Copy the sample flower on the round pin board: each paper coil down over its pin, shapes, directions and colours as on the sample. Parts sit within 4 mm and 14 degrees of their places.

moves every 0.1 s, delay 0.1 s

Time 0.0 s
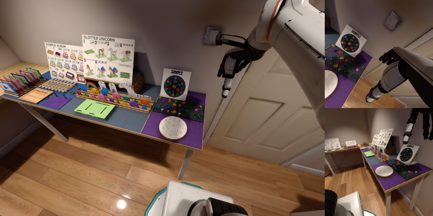C545 R576576367500600499525500597136t521485675i530648677m506649678r482650673l460647646e548531235

hold
Ri499500500m500497500
Ri497500500m500473498r500485502l500497502
Ri494500500m501438479r501441491l502469509
Ri493500499m502425446r502417458l509424494
Rm503447440r503432425l510415454
Rm502479459r502471436l506448436
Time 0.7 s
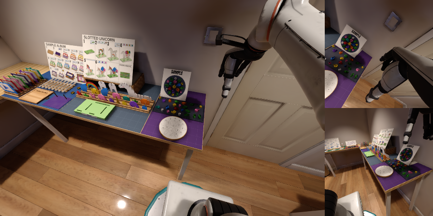C545 R576576367500600499525500597103t521484675i523645677m507572638r484571644l467585649e548531235

Rr501495468l501487452
R500500500m500499491r501500493l500502483
Ri500501500r501500497l501502492
R498502501500501500500t500506501i500496500
R494506504501503500500t500511501i500490500
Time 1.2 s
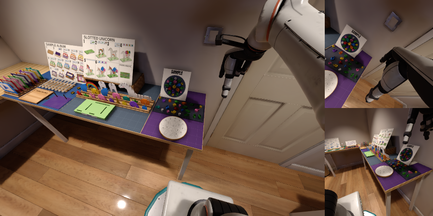C545 R575576367500600500525500597097t521485675i522643678m509562606r486557595l470555587e548531235

R487513510501505501500t500514501i500488500m500500499
R480519515500508501500t500513500i500489500
R475525521500510500500t500512500i500488500
R470529524500512500500t500512500i500488500
R468531525500513500500t500513500i500489500
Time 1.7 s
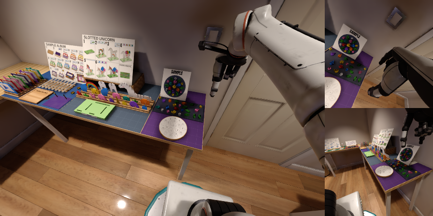C545 R565586375500600500538500592066t522505677i522623678m509562605r486557594l470556585e551530241

R468531526500513500500t500512500i500488500
R467531526501513500500t500510500i500488500
R467532526501514500500t500510500i500488500
R467531526501513500500t500510500i500489500
R468531526500513501500t500510500i500495500
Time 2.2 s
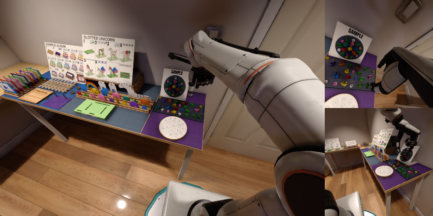C545 R547603389501600500561500579038t522523677i522604678m509562605r486557594l470556585e549530260

R468531525500513501500t500499500
R467531525501513500500t500508499i500488498m500500498r499500498l500500498
R470528523501512500500t500502500i499498500m500500501r499500500l501500500
R476523519501509501500t500504500m500500501r500500501l500500501
R484516513500506501500t500504500i500499500m500500501r500500501l500500501
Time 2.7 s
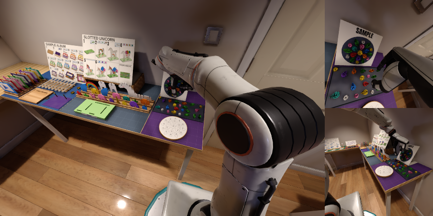C545 R530620403500600500578500563026t522532676i522596678m509561605r486557593l470556584e540537282

R490509507500504500500t500502500i500501500
R495503503
R498500501501501501500
hold
hold
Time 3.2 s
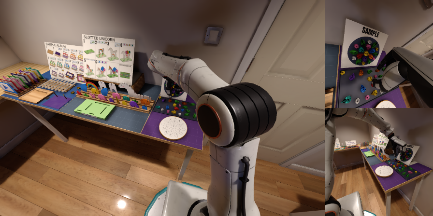C546 R519625406500600500581500558025t522534676i522598678m509561605r486557594l469556585e531541287

hold
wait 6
R501499498
R501498498
R501498498
hold
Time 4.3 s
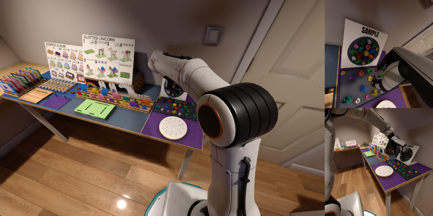C545 R526623406500600500581500558025t522534676i522598678m509561605r486557594l469556585e538539286

hold
R501499499
R501502499
R502506498
R503512497
R504517497
R503521497
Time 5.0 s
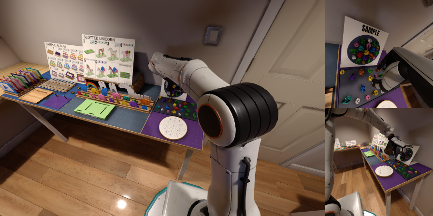C545 R527628405500600500581500558025t522534676i522598678m509561605r486557594l469556585e538539286

R503522497
R502519497
R502515498
R501509498
R501505498
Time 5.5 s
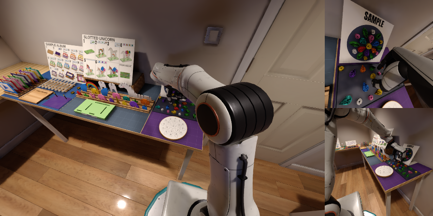C545 R528638404500600500581500558025t522534676i522598678m509561605r486557594l469556585e537540288

R500501499
hold
hold
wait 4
R501500499500506500500t500504500i500496500
R501502499500510500500
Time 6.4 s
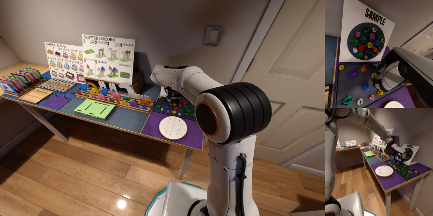C545 R528639404500600500582500557025t522534676i522598678m509561605r486557594l469556585e537540289

R500505499500508500500t500504500
R501507499t500505499i500494498m500501499r500501499l501500499
R501508499t499500500i499499500m500501500r500501500l501500500
R501510499t500503499i500496499l500500499
R500507499t501508498i501491498m500500496r500501496l500500497
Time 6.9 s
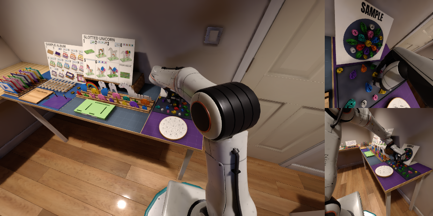C545 R528643404500600500587500549017t522540676i522594678m509562604r486557593l470556585e536542292

R501503499t500499500i500501500m500500501r500500501l501500500
R501501499t500500501i499500500m500500501r500500501l501500500
R501501499t499495502i499506502m500500503l500500502
R500501499i499503501r500500501l500500501
hold
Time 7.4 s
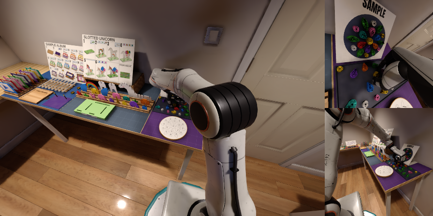C545 R528645404500600500587500549016t522540677i522593678m509562605r486558593l470556584e535543292

Rt500499500
hold
hold
R501500499
R501501499i500502500
Ri499502500
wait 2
R501500499
R501499499t500503500i500499500
Rt500505500i500497500
Rt500505500i500496500
Rt500505500i500496500
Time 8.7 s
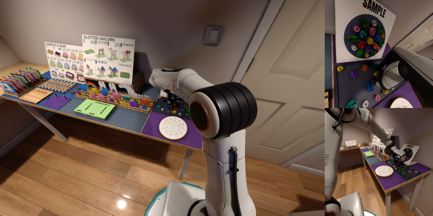C545 R528645404500600500587500550013t521543677i521592678m509562605r486557594l470555585e535543292

Rt500504500i500496500
Rt500504500i501495500
R500499499t500504500i501495500
Rt500502499i500497499r500500499
Rt500505498i500496498m500500496r500500496l500501497
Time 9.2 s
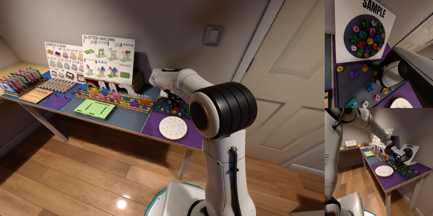C545 R528645404500600500587500550007t521547677i522589679m509562605r486557594l470555585e535543292

Rm500499495l501500496
Rt501506499i501495499m500500495r500500496l501501496
Rm500500495r500500496l501501496
Rm500500496r500500496
R501498499m500500496r500501496l500501497
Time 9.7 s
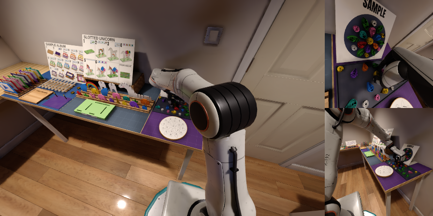C545 R528645404500600500587500550007t522547677i522588678m509562598r486557588l470557579e535543292

R501496499
R501494499
R501489499m500501498r499501499l500500499
R500484498
R500481493
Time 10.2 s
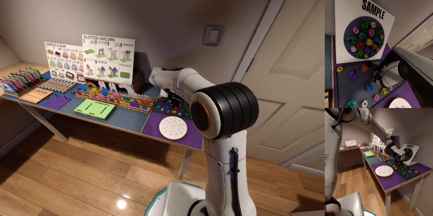C546 R521643404500600500587500550007t522547677i522588678m509563594r486559584l469558576e530543291

R499482486500499500500
R498486476
R497490468500498500500
R496495461
R496498455499498500500
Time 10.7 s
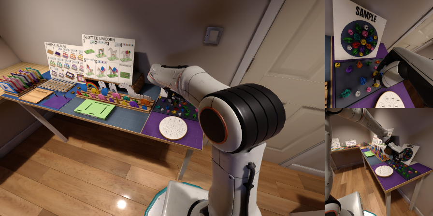C545 R527635393500600501586500552007t522547677i522588678m510563594r486559584l469558576e539535278

R495500452499498500500
R495500453499498500500
R495500453499498500500
R496500454499498500500
R497500460498498500500
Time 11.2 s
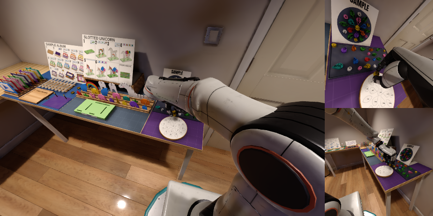C545 R524635368500600502584499555007t522547677i522588678m510563594r486559584l469558576e546530259

R497501468
R498502479
R499502487
R500501494499499500500
hold
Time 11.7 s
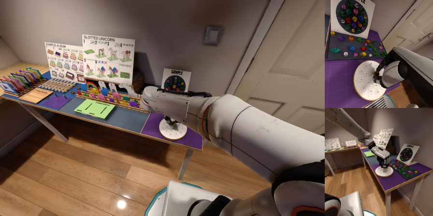C545 R522635356500600501583499556007t522547677i522588678m510563594r486559584l469558576e550530252

hold
R500500500
hold
hold
hold
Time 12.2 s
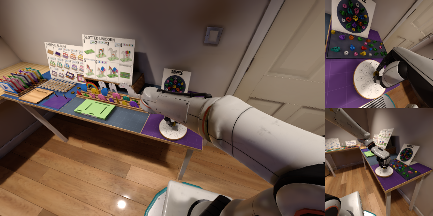C545 R522636355500600500582500557007t522547677i522588678m510563594r486559584l469558576e549530252

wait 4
R501500500
hold
hold
hold
R500500499
R499501499
R500502500
R501503500t501504499i500496499
R501506500t500501500i500499500
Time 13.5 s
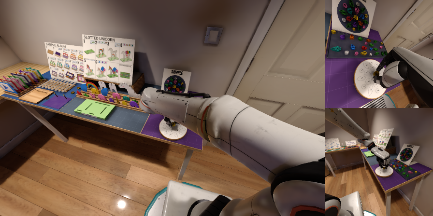C545 R522637356500600500582500557007t522547677i522588678m510563594r486559584l469558576e549530253

R500508499t500499500i500501500
R500508499t500499500i500501500
R501506500t500498500i500502500
R501503500t500498500i500503500
Rt500497500i500504500
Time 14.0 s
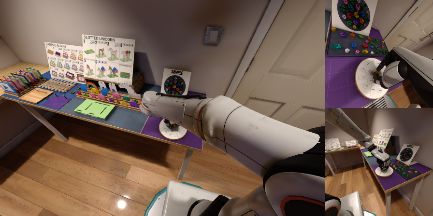C545 R522641356500600500582500557011t522545677i522591678m510563594r486559584l469558576e548530255

Rt500496500i499501500m500499504r500500503l500499502
Rm500499507r500499507
Rm499499507l500500502
Rm499500507r500498504l501500502
Rt500498500i500501500m499500503r500500503l501500502
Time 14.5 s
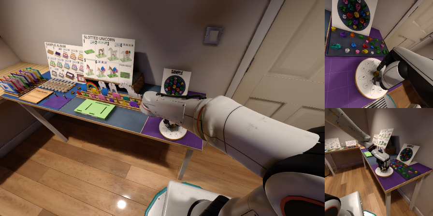C545 R522640355500600500582500557015t522541677i521593678m509561602r486557591l469557579e548530255

R501498500t500497500i500502500m500500503r500500503l501500502
R501495500t500498500i500501500l500500502
R501493499t500496500i500504500l500500502
R501492499t500499500i500501500l500500502
R501491500t500495500i499505500l501500502
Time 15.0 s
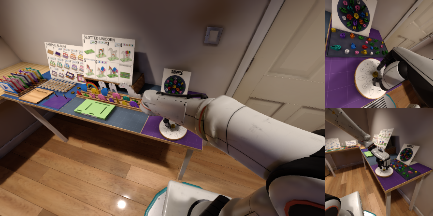C545 R522638355500600500582500557021t521537677i522596678m509561605r486557594l469557582e549530253

R501490501t500499500i499501500m500500501
R502492505500499500500t500497500i499503500l501499501
R503495512500498500500
R505498523500496500500l500499501
R507498532500493500500
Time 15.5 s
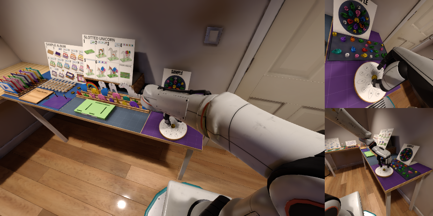C545 R523635361500600500580500559025t521534677i521599679m509561606r486557594l470556584e548530255

R509499540500492500500
R509499545501491500500
R510499548501490500500
R510499546502491500500
R509502540502492500500
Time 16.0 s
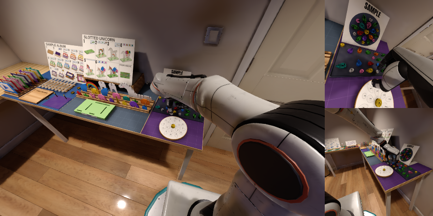C545 R528635385500600498569501572026t521533677i521599679m509561606r486557594l469556584e544532269

R506505531502494500500
R504508520502496500500
R503509512502497500500
R502507505
R501503501
